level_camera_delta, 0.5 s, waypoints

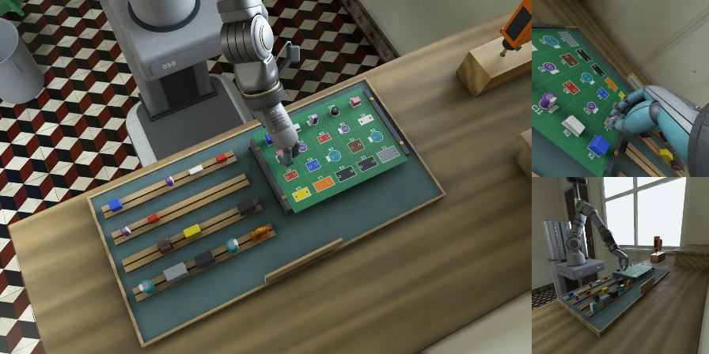R 34 729 352, 0 100 1, 45 0 -90, 3, tips 13 31 105, 20 47 105, 5 48 106. Base. Camera 796, 0 92 38, 100 -1 0

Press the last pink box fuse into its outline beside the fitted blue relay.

R500501500500481500497t496509497i499497499m500494497 B500500500
